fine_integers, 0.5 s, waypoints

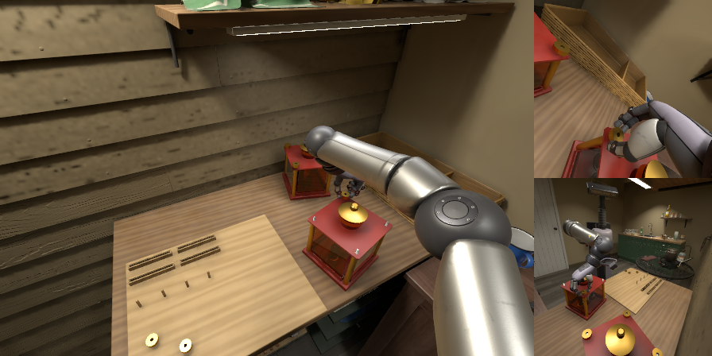R 626 -228 158, 0 -1 -100, 15 -99 1, 19, tips 10 22 105, 20 54 105, 5 54 105, -8 36 47. Base. Camera 139 -3 593, 79 -2 -61, -2 -100 0
62592,-22800,15830,31251,2406,9,1913,1045,2227,10461,1978,5397,10506,539,5402,10513,-832,3573,4654,0,0,0

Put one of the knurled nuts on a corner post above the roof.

62612,-22723,15796,25852,17986,-61,3184,1225,1740,10463,1974,6073,10501,539,6077,10513,-830,3349,5287,35,-29,-10
